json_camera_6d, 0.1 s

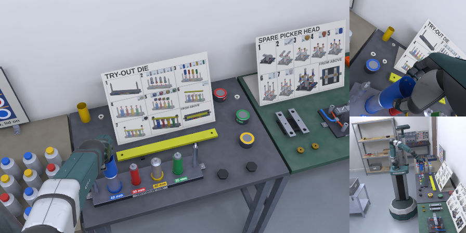R -223 139 1127, 1 63 77, 2 -77 63, 43, tips 15 17 124, 21 75 125, 4 76 125. Base. Camera 1166, -1 -63 -77
{"arm": {"position": [-0.223, 0.139, 1.127], "rotation": [-1.000, -0.011, 0.020, 0.021, -0.774, 0.633], "gripper": 0.043, "thumb": [0.015, 0.017, 0.124], "index": [0.021, 0.075, 0.125], "middle": [0.004, 0.076, 0.125]}, "base": [0.000, 0.000, 0.000]}

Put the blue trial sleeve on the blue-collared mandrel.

{"arm": {"position": [-0.223, 0.145, 1.137], "rotation": [-1.000, -0.022, 0.021, 0.030, -0.770, 0.637], "gripper": 0.028, "thumb": [0.015, 0.028, 0.123], "index": [0.020, 0.068, 0.124], "middle": [0.004, 0.072, 0.124]}, "base": [0.000, 0.000, 0.001]}
